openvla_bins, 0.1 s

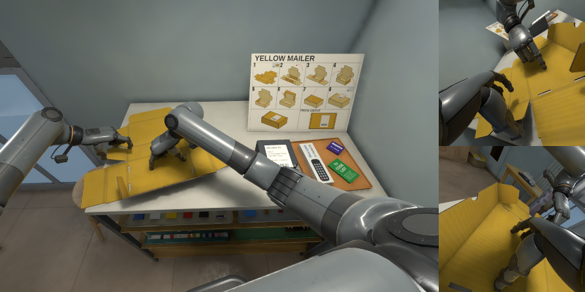R -192 59 707, -2 64 76, -97 17 -17, 71, tips 17 -14 121, 29 103 124, 6 44 75, -13 40 67. L -370 18 717, 19 54 82, -81 55 -18, 39, tips 17 -8 116, 27 -84 118, 6 -44 75, -13 -40 67. Base. Head -17 50. Camera 592, 0 -64 -76

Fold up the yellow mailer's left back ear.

128 128 128 128 128 128 150 128 128 128 128 128 128 128 128 128 128 128 128 139 122 126 128 128 128 103 128 128 128 128 128 128 128 128 128 128 128 128 128 128 128 128 128
